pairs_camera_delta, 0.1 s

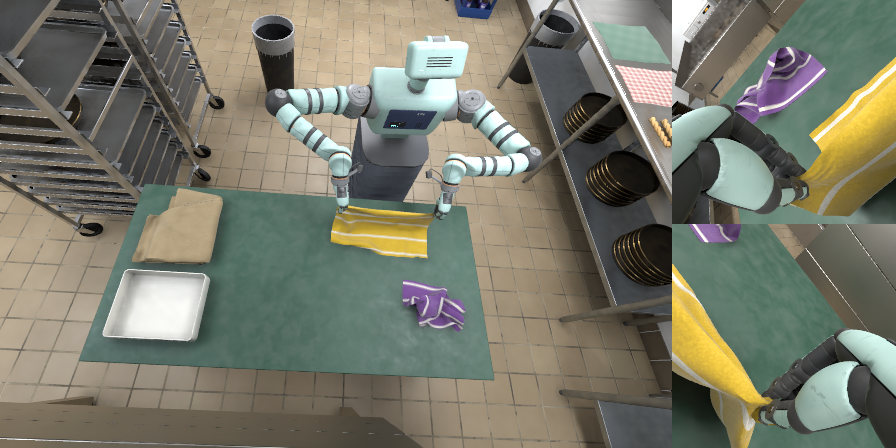R 23 -59 1148, -6 43 90, 7 90 -42, 0, tips 12 32 105, 18 43 106, 4 42 106. L 389 -37 1165, -7 43 90, 3 -90 43, 0, tips 13 -32 105, 18 -43 106, 5 -42 105. Base. Camera 1147, 7 -43 -90

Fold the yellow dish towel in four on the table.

R: position x=+0 y=+10 z=-24 rotation rx=+0.1 ry=-0.2 rz=-0.5 thumb thumb_x=+3 thumb_y=+24 thumb_z=-10 index index_x=-2 index_y=-16 index_z=-8 middle middle_x=+0 middle_y=-8 middle_z=-4 | L: position x=+0 y=+10 z=-23 rotation rx=-0.1 ry=+0.0 rz=+0.0 grip=+1 thumb thumb_x=+2 thumb_y=-21 thumb_z=-9 index index_x=-2 index_y=+15 index_z=-7 middle middle_x=+0 middle_y=+6 middle_z=-3 | base forward=+0 left=+0 turn_left=+0.0
